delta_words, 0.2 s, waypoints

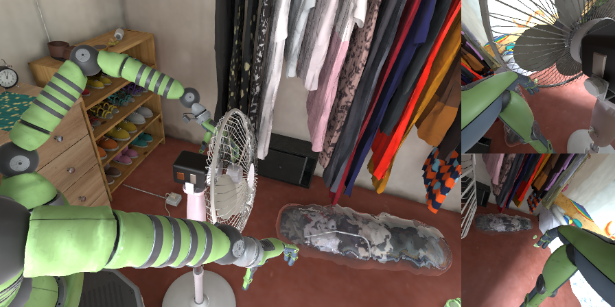R 135 708 397, 16 99 -2, 86 -12 49, 118, tips 15 -28 141, 23 110 144, 7 111 144. L -19 716 876, 4 98 -21, -95 10 30, 118, tips 15 28 141, 23 -110 144, 6 -111 144. Camera 1648, 3 62 78, 100 -5 0

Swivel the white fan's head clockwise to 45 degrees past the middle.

R right 0t500500500m500500500 L right 30 up 4 near 27 tipnear 1 cw 6t500500500m500497499
